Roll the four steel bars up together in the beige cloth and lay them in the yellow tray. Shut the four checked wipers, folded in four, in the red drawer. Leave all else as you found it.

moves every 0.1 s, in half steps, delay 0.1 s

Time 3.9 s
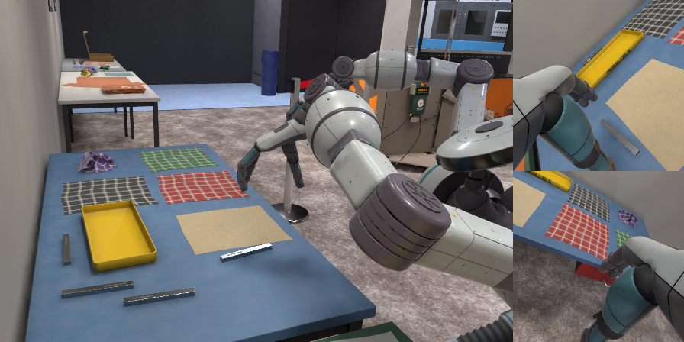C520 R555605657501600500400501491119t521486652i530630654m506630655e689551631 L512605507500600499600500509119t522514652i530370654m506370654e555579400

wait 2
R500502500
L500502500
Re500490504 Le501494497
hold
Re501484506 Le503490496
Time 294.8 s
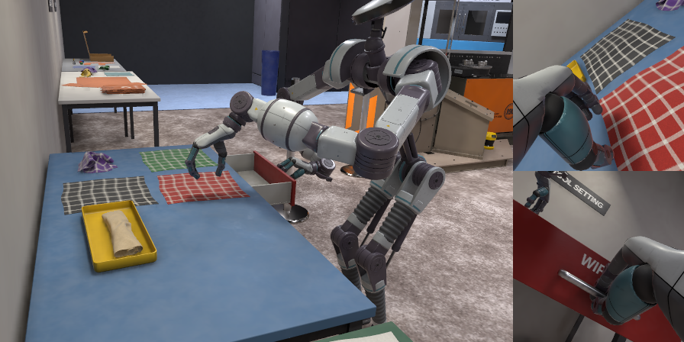C520 R536680722422554470449416480000t520551652i528564653m506561652e551605825 L464630594499600497595502531055t521480653i530404655m506404654e586593540

R521496508
hold
Rm501494497
hold
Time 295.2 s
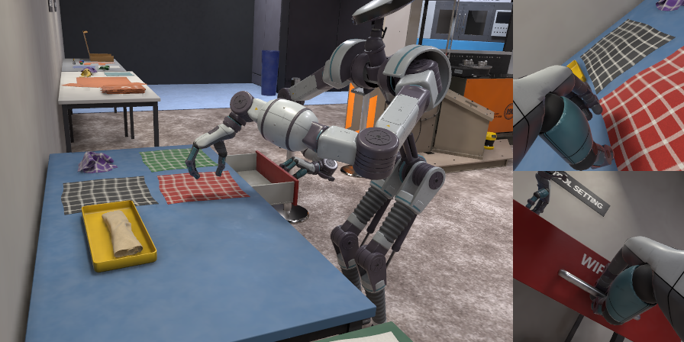C520 R539680723422554470449416480000t520551651i528564653m506561652e552605825 L464630594499600497595502531055t521480653i530404655m506404654e586593540

hold
R513496505
R521496508
R520496506
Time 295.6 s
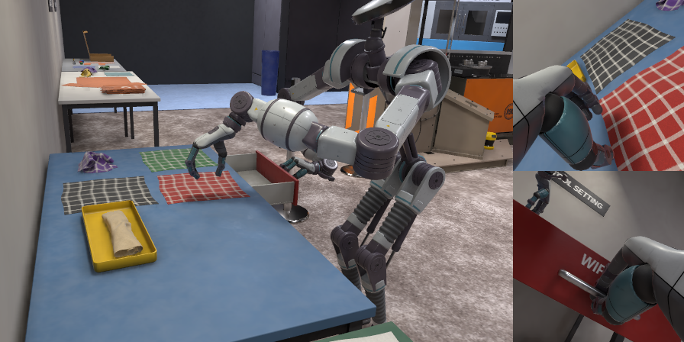C520 R541680724422554470449416480000t520551652i528564653m507561652e553605826 L464631594499600497595502531055t521480653i530404655m506404654e586593540

R511496504
hold
hold
R513496505e497498499
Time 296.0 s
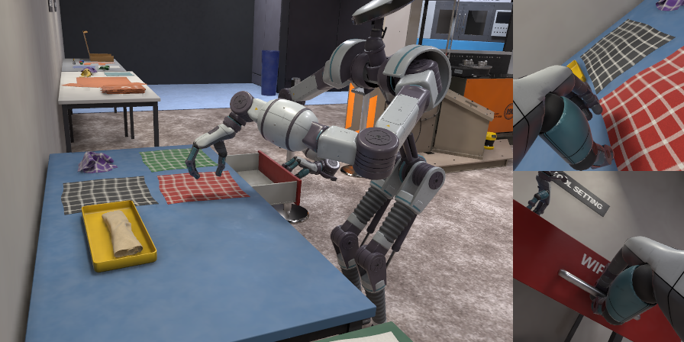C520 R542680724422554470449416480000t520551652i528564653m507561652e553606826 L464630594499600497595502531055t521480653i530404655m506404654e586593540

R521496508
R519496507
hold
hold
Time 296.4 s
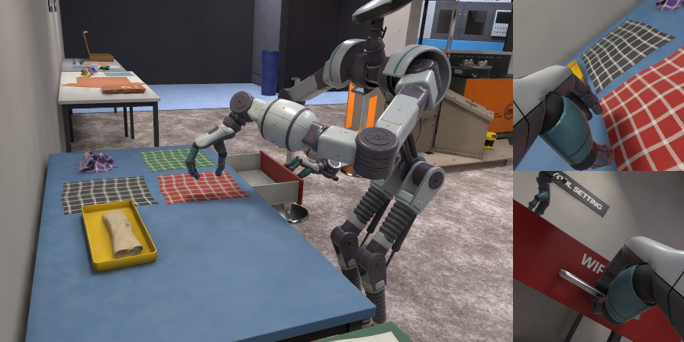C520 R545680725422554470449416480000t520551651i528564653m507561652e553606826 L464630594499600497595502531055t521480653i530404655m506404654e586593540

hold
R513496505
R521496508e515500508
R519496507
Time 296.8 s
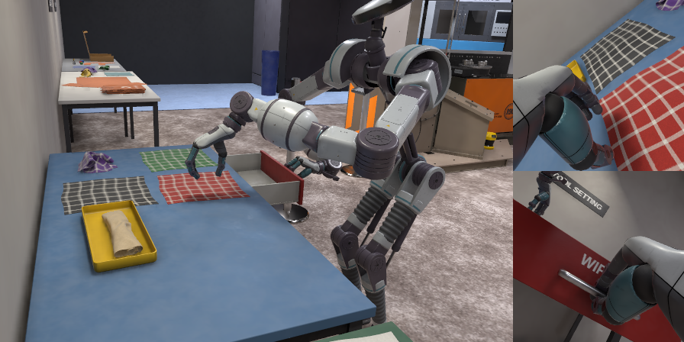C520 R546680726422554470449416480000t520551651i528564653m507561652e554606826 L464631594499600497595502531055t521480653i530404655m506404654e586593540

R511496504
hold
hold
R513496505
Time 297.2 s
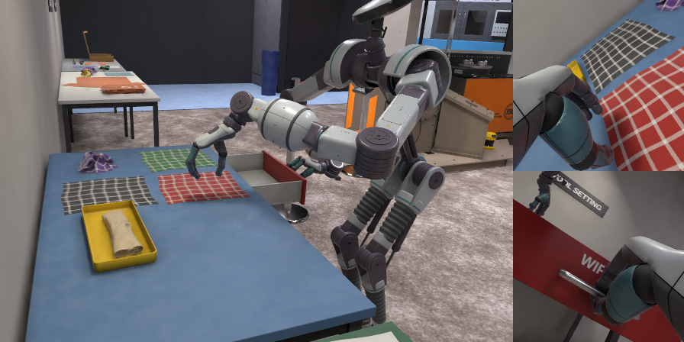C520 R547680726422554470449416480000t520551651i528564653m507561652e555606826 L464630594499600497595502531055t521480653i530404655m506404654e586593540

R523496507
R520496506
hold
R503496501
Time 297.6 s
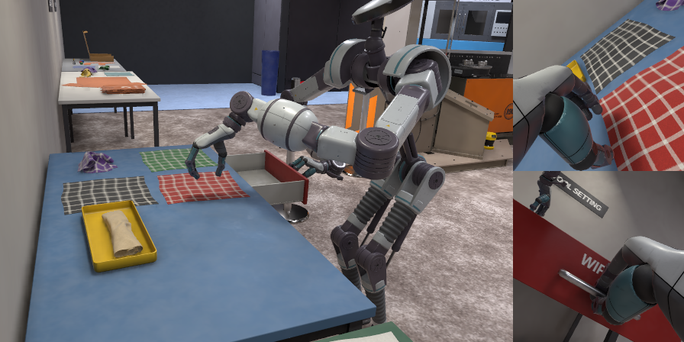C520 R550680728422554470449416480000t520551651i528564653m507561652e556607827 L464630594499600497595502531055t521480653i530404655m506404654e586593540

hold
R503496501
R513496505
R521496508e515500508
